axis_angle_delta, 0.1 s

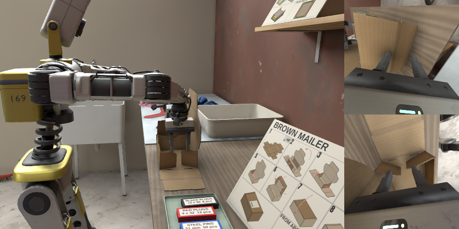R 475 -6 86, 2 0 -100, -99 12 -2, 53. L 493 231 84, -6 -71 -70, 7 70 -71, 53. Base. Camera 227 -1051 484, 20 95 -23, 98 -20 0

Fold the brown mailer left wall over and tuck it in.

right position: -0.2 0.0 -0.9; rotation: 0.03 0.96 0.29 0.8; gripper: 5.2
left position: -0.2 -2.4 1.1; rotation: 1.00 -0.06 0.04 1.6; gripper: 5.4
